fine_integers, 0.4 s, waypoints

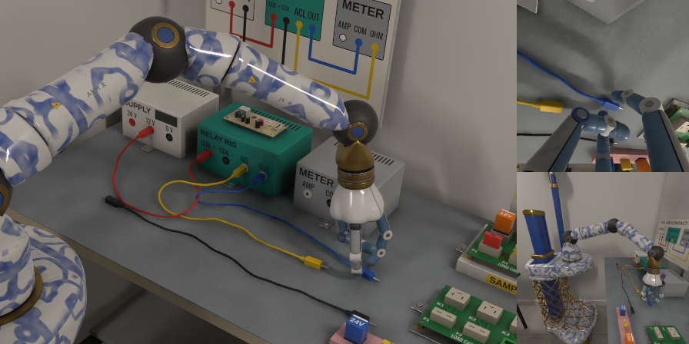R 560 -330 22, -2 -17 -98, -12 -98 18, 32, tips 0 27 108, 20 11 147, -20 11 146. Base. Camera -469 -754 863, 72 45 -53, 55 -83 6
56034,-33043,2152,29595,-1757,-178,3249,0,2711,10760,1990,1121,14670,-1969,1146,14644,0,0,0

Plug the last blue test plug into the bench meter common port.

55995,-33042,1714,29587,-1744,-185,2958,0,2700,10716,1585,922,14672,-1564,896,14646,13,4,1
